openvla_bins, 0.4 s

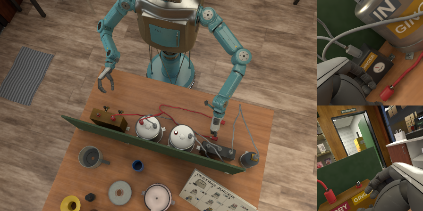R -308 -97 1551, 34 94 8, -91 35 -23, 31, tips 15 24 124, 21 70 125, 4 70 126. L 348 147 1552, 25 37 90, 28 -91 30, 27, tips 15 -26 124, 21 -68 126, 4 -68 125. Base. Camera 2409, -5 -32 -94

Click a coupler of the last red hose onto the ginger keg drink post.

114 90 140 128 128 128 82 128 128 128 128 128 128 128 128 128 133 144 130 128 128 128 73 128 128 128 128 128 128 128 128 128 128 128 128
